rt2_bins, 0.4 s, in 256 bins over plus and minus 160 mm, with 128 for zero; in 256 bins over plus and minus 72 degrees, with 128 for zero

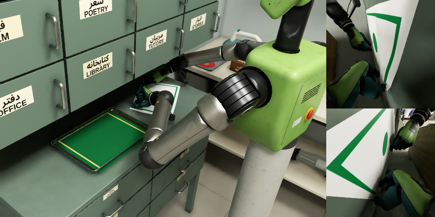R 761 -77 861, 77 29 -56, -34 94 2, 17, tips 15 24 124, 15 69 126, 6 44 74, -10 40 66, -22 39 60. L 627 105 861, 66 51 -55, -61 79 0, 0, tips 16 -36 122, 16 -59 123, 6 -43 68, -10 -40 60, -21 -40 55. Camera -371 928 1706, 58 -59 -55, -67 -73 8

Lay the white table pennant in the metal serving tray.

0 128 128 124 128 128 128 210 128 128 128 128 128 128 128 128 128 128 128 128 128 128 128 128 128 124 128 128 128 239 128 129 128 127 127 128 128 128 130 128 127 129 128 128 129
